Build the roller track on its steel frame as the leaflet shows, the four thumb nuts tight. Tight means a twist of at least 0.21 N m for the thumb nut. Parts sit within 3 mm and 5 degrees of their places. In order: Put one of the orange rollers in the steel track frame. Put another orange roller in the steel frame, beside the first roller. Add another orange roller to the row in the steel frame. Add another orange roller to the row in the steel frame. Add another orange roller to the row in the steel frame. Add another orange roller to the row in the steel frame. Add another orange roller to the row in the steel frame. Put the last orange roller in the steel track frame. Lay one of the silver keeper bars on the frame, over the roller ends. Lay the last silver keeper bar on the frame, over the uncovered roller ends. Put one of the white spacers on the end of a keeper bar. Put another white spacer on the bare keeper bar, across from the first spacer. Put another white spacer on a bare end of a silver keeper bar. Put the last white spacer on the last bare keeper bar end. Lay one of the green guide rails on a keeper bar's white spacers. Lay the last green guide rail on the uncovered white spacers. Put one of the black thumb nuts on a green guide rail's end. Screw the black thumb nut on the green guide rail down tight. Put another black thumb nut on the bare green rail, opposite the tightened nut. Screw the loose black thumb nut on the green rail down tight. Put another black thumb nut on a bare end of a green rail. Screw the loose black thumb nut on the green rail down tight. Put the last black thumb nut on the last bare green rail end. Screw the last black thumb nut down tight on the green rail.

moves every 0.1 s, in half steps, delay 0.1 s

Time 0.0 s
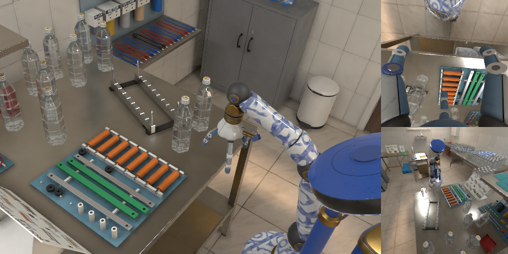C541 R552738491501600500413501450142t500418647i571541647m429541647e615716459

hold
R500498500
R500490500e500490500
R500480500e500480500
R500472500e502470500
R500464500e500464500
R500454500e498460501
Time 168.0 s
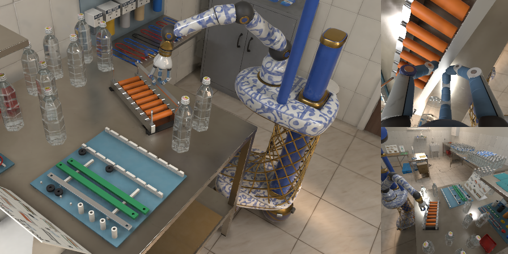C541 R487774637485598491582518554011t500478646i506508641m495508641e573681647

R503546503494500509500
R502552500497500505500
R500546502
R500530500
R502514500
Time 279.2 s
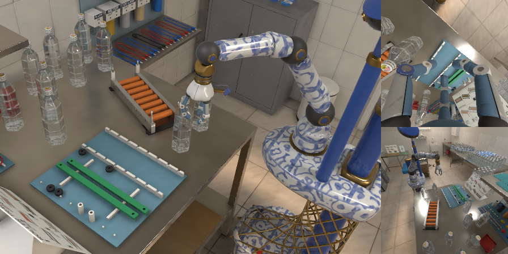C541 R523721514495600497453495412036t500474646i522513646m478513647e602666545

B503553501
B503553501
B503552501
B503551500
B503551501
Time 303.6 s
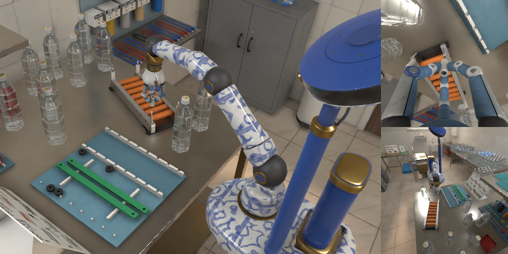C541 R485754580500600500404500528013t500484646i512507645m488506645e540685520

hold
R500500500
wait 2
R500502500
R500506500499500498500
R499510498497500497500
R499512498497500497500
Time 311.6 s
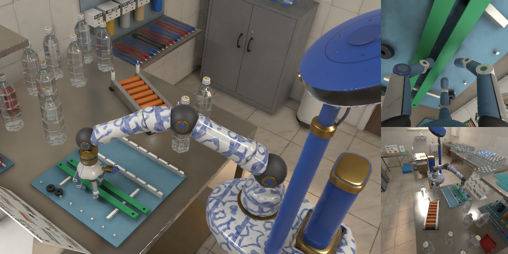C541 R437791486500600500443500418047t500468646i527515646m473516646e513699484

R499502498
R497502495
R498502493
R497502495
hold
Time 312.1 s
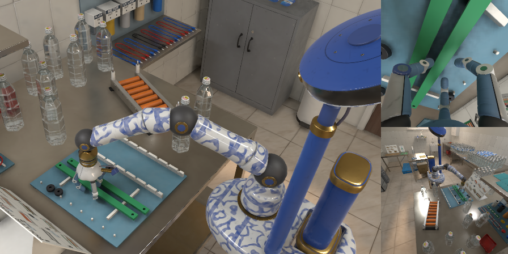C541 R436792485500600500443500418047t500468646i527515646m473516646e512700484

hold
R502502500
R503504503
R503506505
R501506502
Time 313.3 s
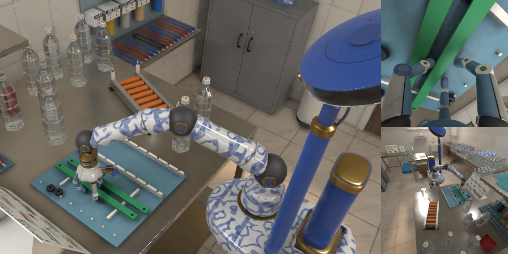C541 R436793486500600500443500418042t500471647i525514646m475515646e512700484

Rt500505498i494496497m507496497
Rt500514493i485490491m516490491
Rt500523488i477485484m523485484
Rt500523488i480485486m520485486
Rt500525487i486485490m513485490
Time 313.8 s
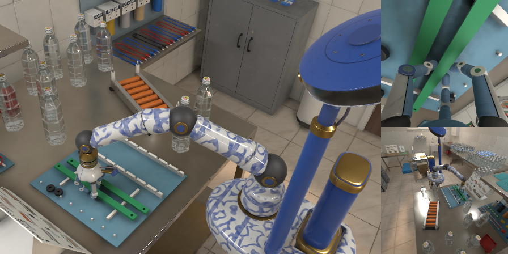C541 R436793486500600500443500418020t500476646i511510642m489511642e512700484

Rt500523489i486487491m513487491
hold
Rm513487490
hold
R500496500
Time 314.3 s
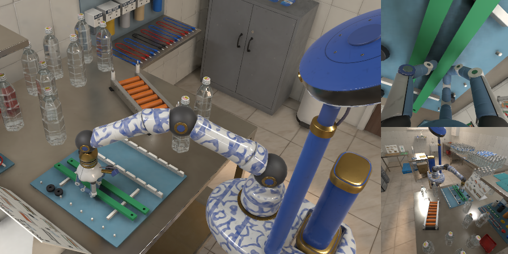C541 R436793486500600500443500418015t500476646i506510641m493510641e512700484

R500480500
R502458500500502500500
R505428503500510500500
R508402508498520500500
R516388518498530500500
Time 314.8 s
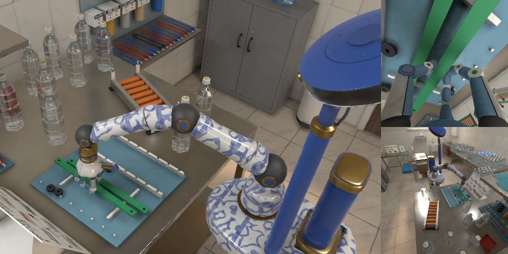C541 R436785486500600500440500420015t500476646i506510641m493510641e514696484

R523382531499536498500
R533386541499540498500
R541390552499546498500
R548402562499548498500
R554408572497552495500
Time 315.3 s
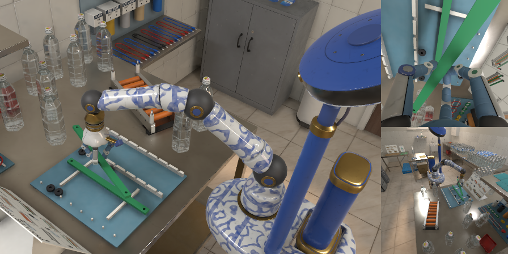C541 R445752496500600499414500448015t500476646i506510641m493510641e526680487

R561418577497554495500
R566428583499556496500
R571436588499556496500
R572442590499556496500
R571452594499556496500
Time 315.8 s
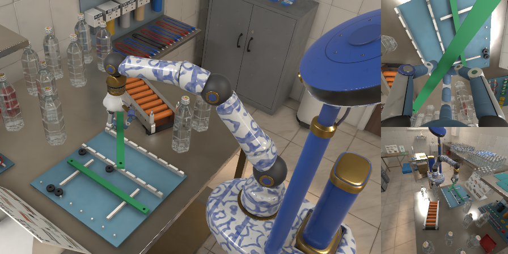C541 R460734515502600497400501491015t500476646i506510641m493510641e536672491

R573458595500556494500
R574462597500556494500
R576466598499556496500
R576470598499552496500
R576474598501548494500
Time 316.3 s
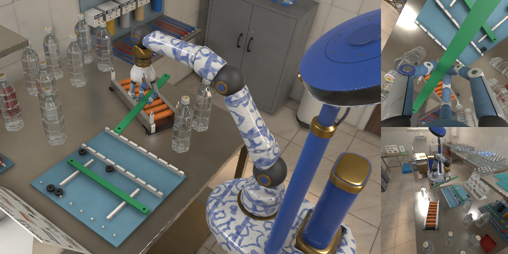C541 R480723540503600495409505542015t500476646i506510641m493510641e545668498

R578480600501546494500
R578484598501542496500
R575486595501536496500
R567490587501528496500
R551494567501520496500
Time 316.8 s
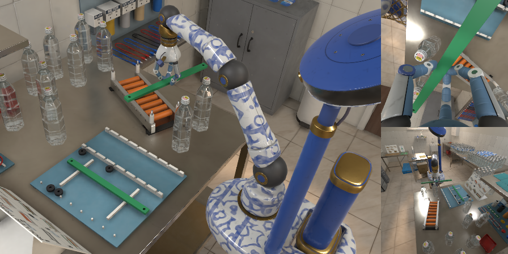C541 R503717569504600493436508576015t500476646i506510641m493510641e550672512

R534498544500512498500
R517500521500506498500
hold
hold
hold
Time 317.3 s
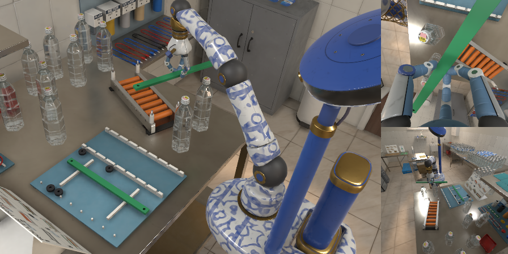C541 R509717577505600493442509581015t500476646i506510641m493510641e550674516

hold
B500498501
B499495502
B498491503
B497488504
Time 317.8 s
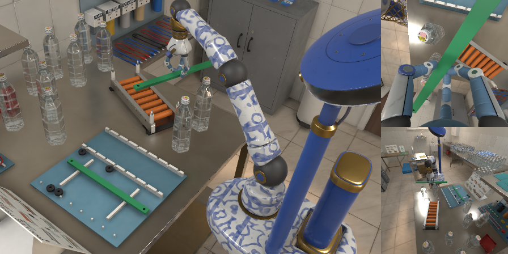C541 R510717577506600493442509581015t500476646i506510641m493510641e551674516

B496484505
B495481506
R502498500 B495477508
B494474508
B493470510
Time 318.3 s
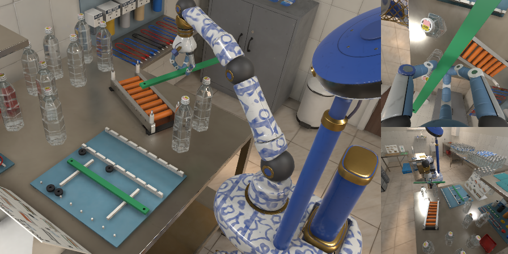C541 R515717582506600493440509579015t500476646i506510641m493510641e557674521

B492468511
B492464512
B491462512
B491459513
B490457514
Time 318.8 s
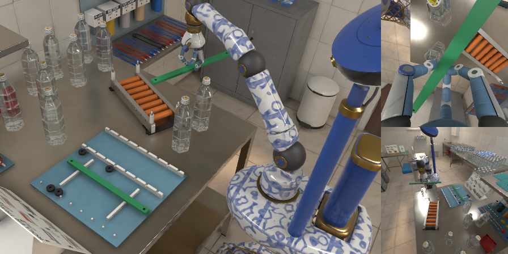C541 R524717592506600493437509577015t500476646i506510641m493510641e568674532

B490455515
B489453516
B489451516
B488449517
B488447517
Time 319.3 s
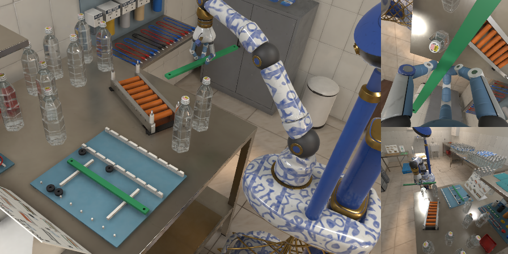C541 R535717605506600494432509573015t500476646i506510641m493510641e582674548

B488447517
B488446518
B488446518
B488445518
B488445518
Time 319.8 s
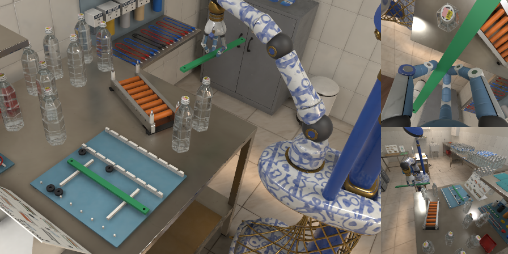C541 R547717621507600494428509568015t500476646i506510641m493510641e597674567

B488445518
B488445518
B488447518
B488447518
B488449516
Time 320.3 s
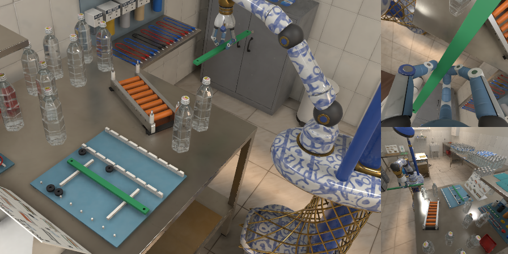C541 R559717639507600495423509563015t500476646i506510641m493510641e614674591

B489451516
B489452516
B490454515
B490455515
B490458514
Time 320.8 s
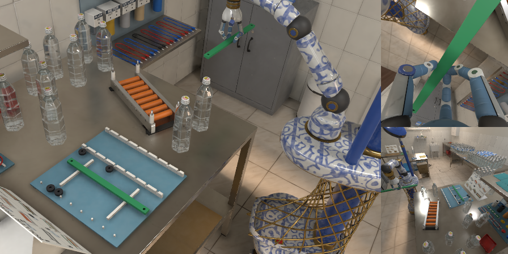C541 R567717655507600495419509558015t500476646i506510641m493510641e626674610

B491461513
B492465511
B492467511
B493469510
B494473509
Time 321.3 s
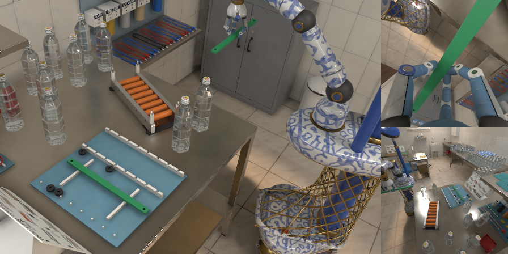C541 R572717666508600495417509555015t500476646i506510641m493510641e632674622

B494476508
B495480507
B496483505
B497486504
B498490503
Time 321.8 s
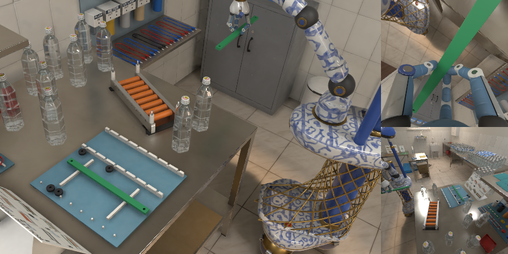C541 R576717673508600496416509553015t500476646i506510641m493510641e637674631

B499494502
hold
B501497504
B504492509
B508486515
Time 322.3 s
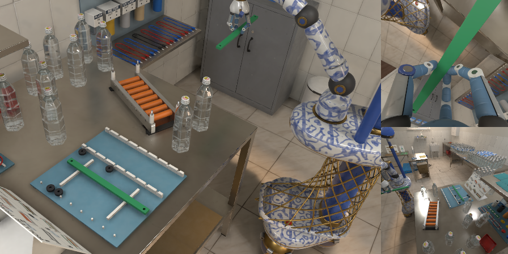C541 R576717674508600496415509552015t500476646i506510641m493510641e638674634

B511481520
B514476526
B517471533
B521465539
B524460544
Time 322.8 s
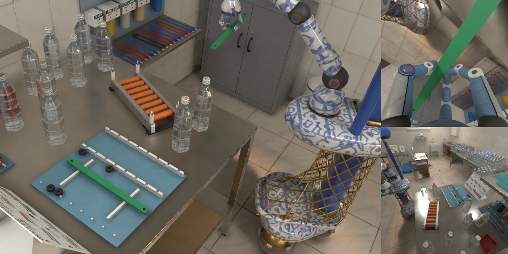C541 R564717675508600497410509543015t500476646i506510641m493510641e631674640

B526457548
B529452553
B532448557
B534446561
B535444563
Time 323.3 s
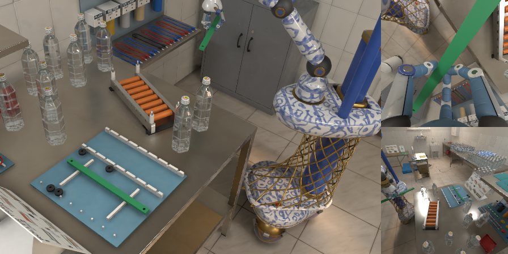C541 R542717675509600498404509526015t500476646i506510641m493510641e615674652

B537441566
B538440567
B540438570
B539438570
B540436571
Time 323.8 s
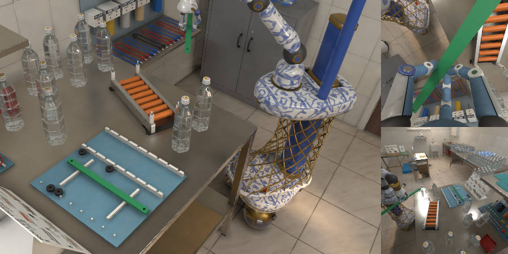C541 R514717666509600500400509501015t500476646i506510641m493510641e590674663

B540437570
B539438569
B538440568
B537442566
B535443563
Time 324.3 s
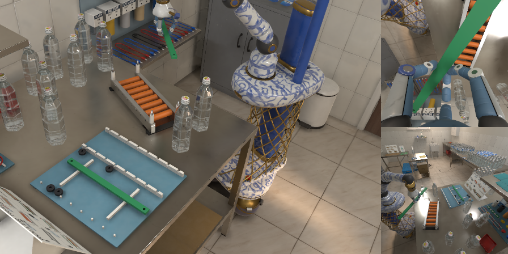C541 R488717651509600503404509475015t500476646i506510641m493510641e562674667

B533446560
B532448557
B529453553
B527457548
B524461543
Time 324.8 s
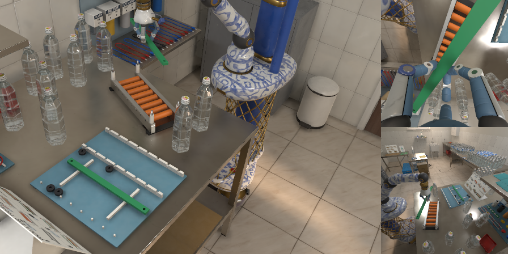C541 R470717634508600504411509455015t500476646i506510641m493510641e539674665

B520465538
B517470533
B514476527
B511482520
B507487514
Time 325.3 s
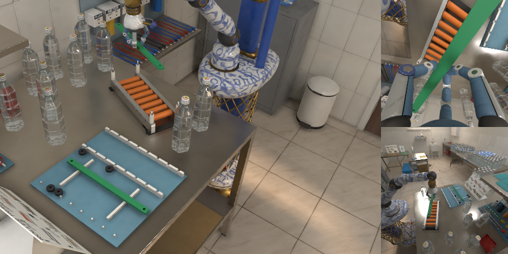C541 R462717622507600505417509445015t500476646i506510641m493510641e525674661

B504492508
hold
hold
hold
hold
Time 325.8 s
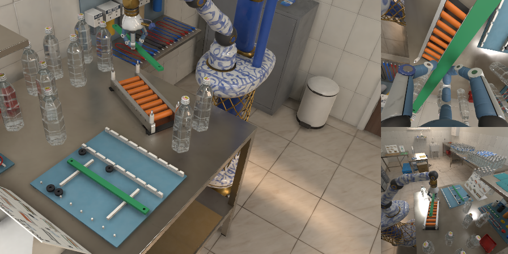C541 R461717620507600505418509443015t500476646i506510641m493510641e522674661

R495518497
R489540493
R482570489
R479594486
R477610486
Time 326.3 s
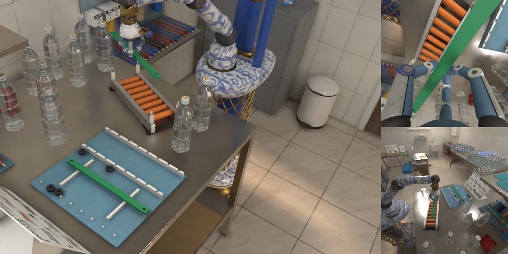C541 R458728618507600506418509443015t500476646i506510641m493510641e521675660

R477616486498500500500
R480612489
R484602490
R491578494
R497550497
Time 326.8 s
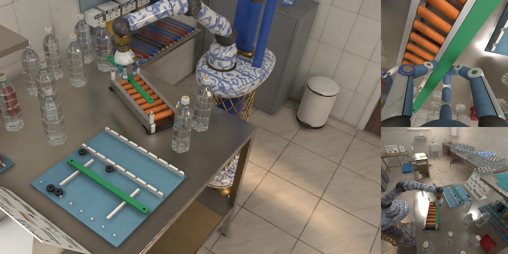C541 R452759615508600505418510443015t500476646i506510641m493510641e516683655

R500524500
hold
hold
hold
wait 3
R505506503501500494500
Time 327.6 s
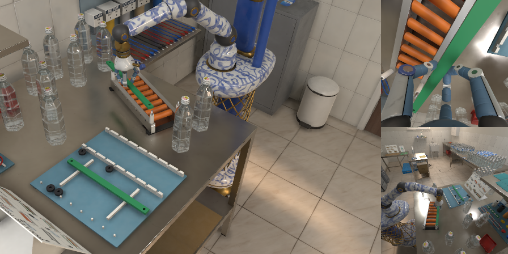C541 R452762615508600505418509443015t500476646i506510641m493510641e516683655

R511514507505500489500
R513516507505500487500
R513514505505500489500
R507508504502500492500
hold
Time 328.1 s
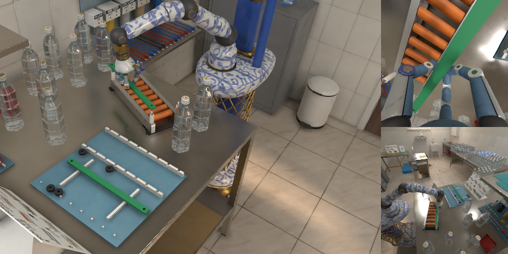C541 R455765616516598508420517443015t500476646i506510641m493510641e513687654

hold
hold
R502500500
R500502500502500500500
R500506500503500503500
R500508500
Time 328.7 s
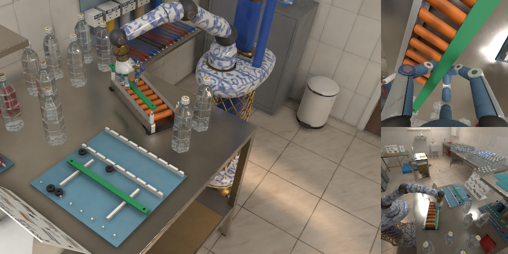C541 R455766617517598509420519443015t500476646i506510641m493510641e513687654

R500508500
R500508502
R500508500
R499506498
R499504498
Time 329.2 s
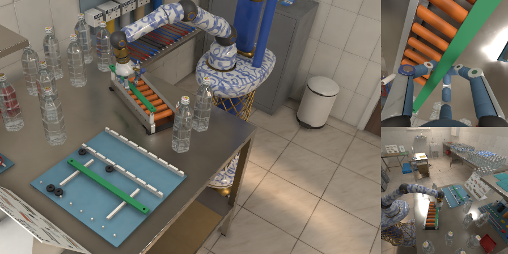C541 R455768617516598509420519444015t500476646i506510641m493510641e513688653

R500504500
hold
R504502501
R506502501
R504502501
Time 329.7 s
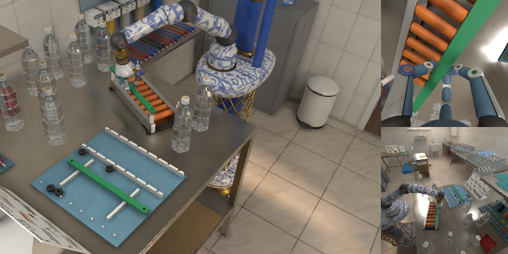C541 R456770617516598509420519444015t500476646i506510641m493510641e513688653

R502502500
hold
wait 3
R500500502
R498502501
R498502501
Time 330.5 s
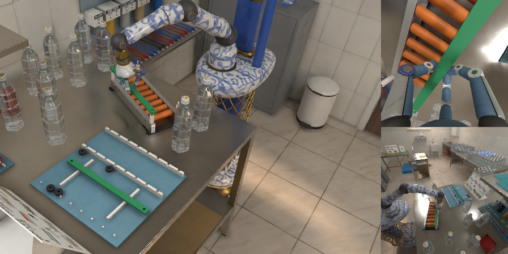C541 R456770617516598509420519443015t500476646i506510641m493510641e513688653

R498504501
R498504501
R498506500
R502504500
R502504500502500499500
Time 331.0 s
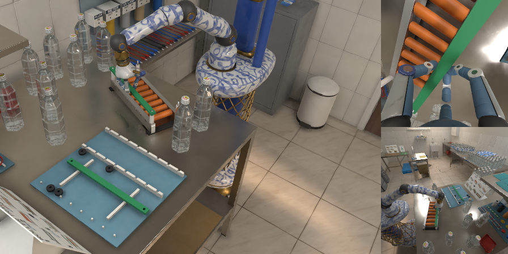C541 R455772617516598509420519444015t500476646i506510641m493510641e512689653

R500504500503500497500
R498506500503500495500
R500506500
R500506500502500499500
hold
